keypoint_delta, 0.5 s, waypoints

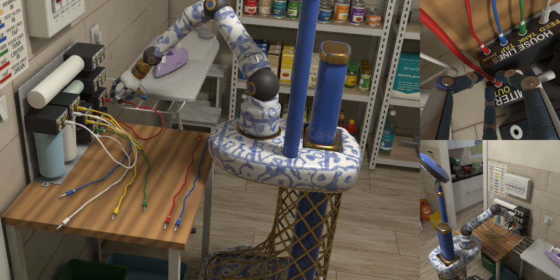R -339 940 2028, -60 79 11, -75 -52 -39, 22, tips 0 -20 147, 16 9 146, -16 9 146. Base. Camera 1075, 2 48 88, 100 -4 0

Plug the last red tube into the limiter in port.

R558452483514507503504505503t500500500i502502501m499501501 B500500500
